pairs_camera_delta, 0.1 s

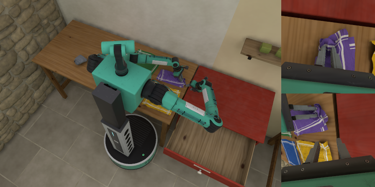R 422 -53 1777, -39 7 92, 77 58 28, 43. L 378 -132 1901, 39 66 64, -53 73 -43, 14. Base. Camera 2385, -4 -52 -85

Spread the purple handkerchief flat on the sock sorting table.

R: position x=+0 y=+0 z=+0 | L: position x=+1 y=-3 z=+1 rotation rx=+0.4 ry=+0.1 rz=-0.1 grip=+8
